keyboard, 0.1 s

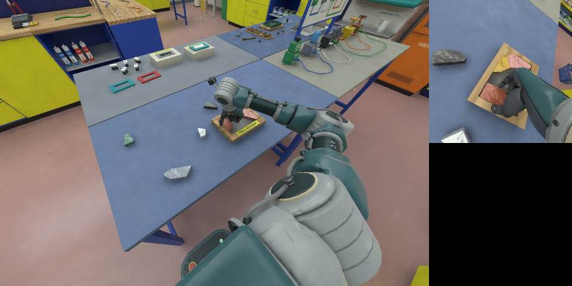R 56 505 497, -29 96 -2, 77 25 59, 30, tips 14 16 125, 15 78 126, 6 43 71, -10 40 61, -22 40 55. Base. Camera 544, 0 81 59, 100 0 0

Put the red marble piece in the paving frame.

> a2 s1 middle 0 0 1 ring 0 -1 2
